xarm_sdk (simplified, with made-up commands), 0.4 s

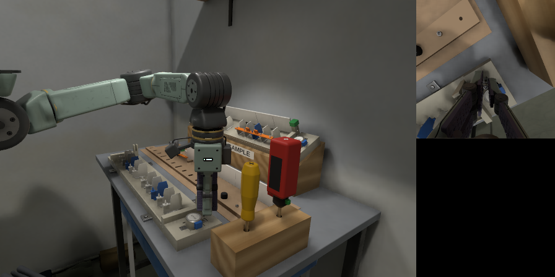R 568 -310 61, 0 0 -100, -59 -81 0, 8. Base. Camera 276 -690 339, 59 76 -26, 79 -61 1
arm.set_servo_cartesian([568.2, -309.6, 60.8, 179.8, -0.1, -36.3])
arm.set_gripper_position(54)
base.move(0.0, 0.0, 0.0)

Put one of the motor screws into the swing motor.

arm.set_servo_cartesian([568.3, -309.5, 54.5, 179.8, -0.2, -36.2])
arm.set_gripper_position(0)
base.move(-0.2, -0.1, 0.0)
